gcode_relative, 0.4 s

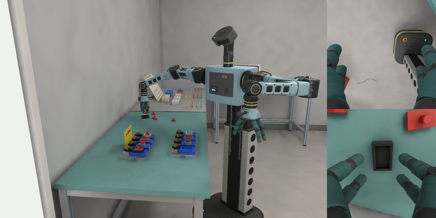R 226 -739 65, 0 0 -100, 33 94 0, 50, tips 19 -33 131, 19 33 131, -19 33 131, -19 -33 131. L 373 398 199, 0 0 -100, 0 -100 0, 112, tips 19 66 131, 19 -66 131, -19 -66 131, -19 66 131. Base. Camera 1345 1060 621, -57 -78 -25, -80 60 -3

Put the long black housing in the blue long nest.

T1 G91 G1 X-0.4 Y1.1 Z-28.2 A0.0 B0.0 C0.0 S50.2
